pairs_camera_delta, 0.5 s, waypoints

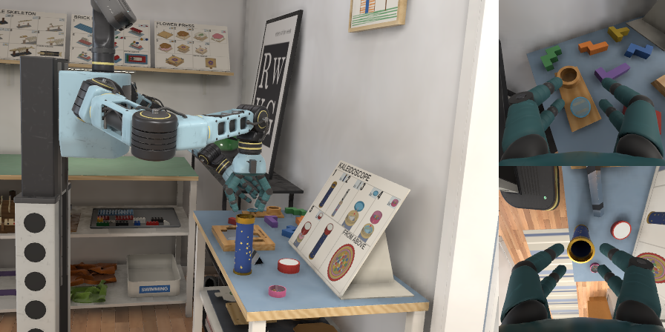R -6 98 1349, -5 98 17, 98 2 21, 49, tips 19 -32 131, 19 33 131, -19 32 131, -19 -33 131. L 17 103 1936, 74 66 -10, -26 15 -95, 54, tips 19 35 131, 19 -35 131, -19 -35 131, -19 35 131. Camera 501, 5 -98 -17

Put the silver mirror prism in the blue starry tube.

R: position x=-4 y=-2 z=+84 rotation rx=+3.3 ry=-5.6 rz=-2.6 grip=-1 thumb thumb_x=-1 thumb_y=-1 thumb_z=+0 index index_x=+0 index_y=+0 index_z=+0 middle middle_x=+0 middle_y=+0 middle_z=+0 ring ring_x=+0 ring_y=+0 ring_z=+0 | L: position x=+0 y=+0 z=+0 grip=-1 thumb thumb_x=+0 thumb_y=+0 thumb_z=+1 index index_x=+0 index_y=+0 index_z=+0 middle middle_x=+0 middle_y=-1 middle_z=+1 ring ring_x=+0 ring_y=+1 ring_z=+1
